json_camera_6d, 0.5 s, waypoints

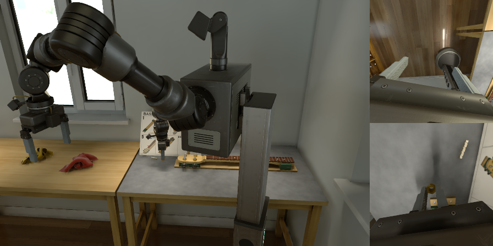R -136 210 1663, 1 93 38, -4 -38 93, 21. L -395 74 793, 2 93 38, 39 -36 85, 110. Base. Camera 1692, -2 -93 -38
{"right": {"position": [-0.136, 0.210, 1.663], "rotation": [-0.999, 0.030, -0.035, -0.044, -0.377, 0.925], "gripper": 0.021}, "left": {"position": [-0.395, 0.074, 0.793], "rotation": [-0.921, -0.128, 0.369, 0.390, -0.357, 0.849], "gripper": 0.110}, "base": [0.000, 0.000, 0.000]}

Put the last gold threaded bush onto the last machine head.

{"right": {"position": [-0.078, 0.157, 1.662], "rotation": [-0.815, 0.232, -0.531, -0.579, -0.294, 0.761], "gripper": 0.000}, "left": {"position": [-0.395, 0.074, 0.793], "rotation": [-0.921, -0.128, 0.369, 0.390, -0.357, 0.849], "gripper": 0.110}, "base": [0.000, 0.000, 0.000]}
